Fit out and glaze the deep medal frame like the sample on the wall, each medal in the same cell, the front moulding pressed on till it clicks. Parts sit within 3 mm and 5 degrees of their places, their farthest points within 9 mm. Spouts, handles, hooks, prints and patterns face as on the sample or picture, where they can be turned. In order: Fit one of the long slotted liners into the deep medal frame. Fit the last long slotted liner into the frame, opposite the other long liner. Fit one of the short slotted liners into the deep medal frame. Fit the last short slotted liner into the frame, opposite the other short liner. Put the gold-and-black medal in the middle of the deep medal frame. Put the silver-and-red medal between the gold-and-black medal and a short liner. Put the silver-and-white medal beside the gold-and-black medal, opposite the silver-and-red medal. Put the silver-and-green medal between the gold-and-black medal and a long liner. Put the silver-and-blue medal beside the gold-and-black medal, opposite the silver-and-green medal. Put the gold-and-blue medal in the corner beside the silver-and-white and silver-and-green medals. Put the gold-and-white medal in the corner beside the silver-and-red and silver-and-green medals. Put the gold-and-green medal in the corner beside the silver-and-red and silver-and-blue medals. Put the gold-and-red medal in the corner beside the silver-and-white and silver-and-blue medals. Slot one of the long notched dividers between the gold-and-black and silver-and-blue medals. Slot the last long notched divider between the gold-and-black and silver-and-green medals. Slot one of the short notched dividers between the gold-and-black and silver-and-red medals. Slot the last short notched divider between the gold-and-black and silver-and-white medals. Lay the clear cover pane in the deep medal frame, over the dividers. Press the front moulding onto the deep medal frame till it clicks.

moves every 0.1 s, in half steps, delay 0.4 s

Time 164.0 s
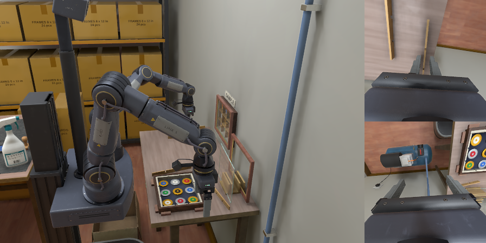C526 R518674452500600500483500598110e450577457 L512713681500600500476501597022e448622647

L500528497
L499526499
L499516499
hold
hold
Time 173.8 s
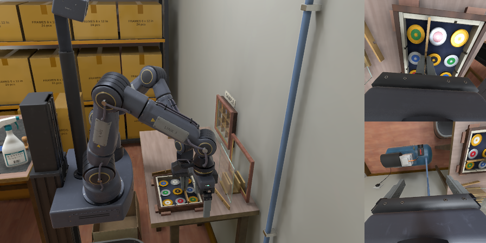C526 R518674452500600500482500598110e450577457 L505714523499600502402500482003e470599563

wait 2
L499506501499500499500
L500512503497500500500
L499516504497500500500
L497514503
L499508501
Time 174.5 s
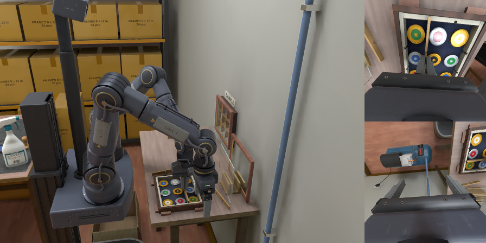C526 R518674452500600500483500598110e450577457 L505713523499600502402500482003e470598563

hold
hold
L499504499
L499508496
L500508492499500499500
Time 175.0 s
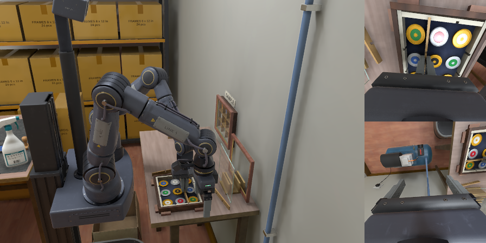C526 R518674452500600500482500598110e450577457 L505716523500600500402500482003e471600564

L500504489
L502502484
L503500480497500500500
L503500472496500499500
L505500465494500497500
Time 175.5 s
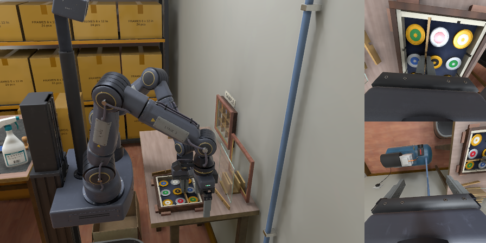C526 R518674452500600500482500598110e450577457 L505718523500600500402500481003e472600563

hold
L505498465492502497500
hold
hold
hold
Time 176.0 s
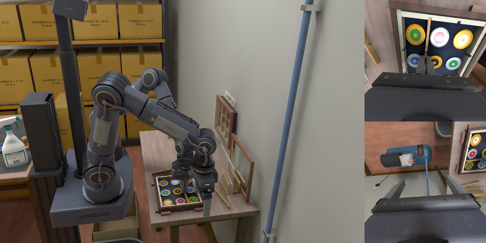C526 R518674452500600500482500598110e450577457 L505717523499600500402499481004e472601562

L502500479494500497500
L500500489497500500500
L499500496499500499500
L499500499500500500510
L499498499500500500509
hold
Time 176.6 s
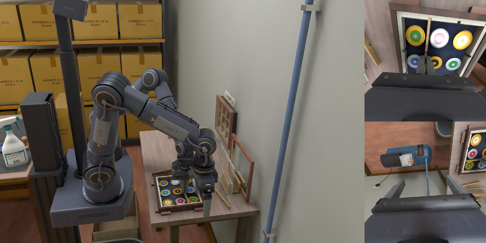C526 R518674452500600500483500598110e450577457 L505717522499600500402499481003e472601562

L499498499
hold
hold
hold
hold
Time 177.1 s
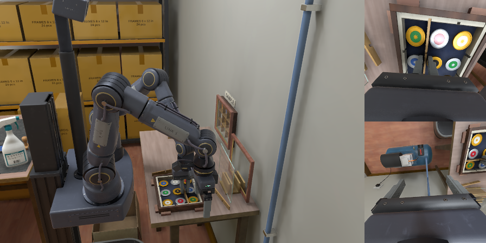C526 R518674451500600500483500598110e450577457 L505717522499600500402499481012e472601562

hold
hold
hold
L499500504
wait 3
L497482500
L497464500500502500500
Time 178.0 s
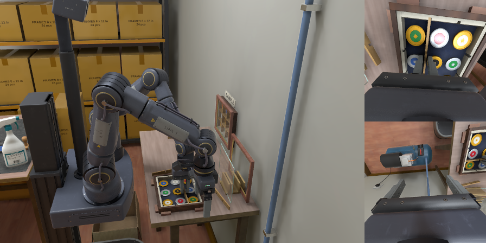C526 R518674452500600500483500598110e450577457 L505717522499600500402499481012e472601563

L497446503500516500500
L494438511500532500510
L484452541499550499500e484472561
L469474572499562499500e485474579
L462490593500568500500e483478586
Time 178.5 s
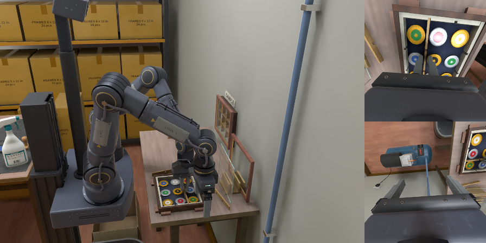C526 R518674452500600500483500598110e450577457 L505714523499600500402499482012e470599564

L459494598500570500500e478478586
L458496597500568500500e475482583
L458496597500570500500e468484584
L459498596500570500500e466490580
L463504589500568500500
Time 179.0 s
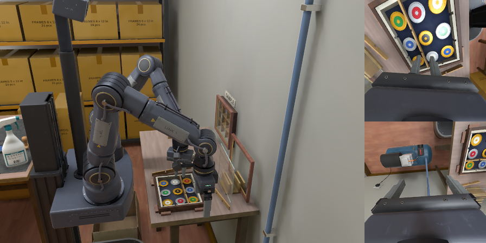C526 R518674452500600500482500598110e450577457 L499705537500600500405499532022e465592579

L471520567500562500500
L481534544500554500500
L490538521501542501500
L496532507500528500500
L499520501500514500500
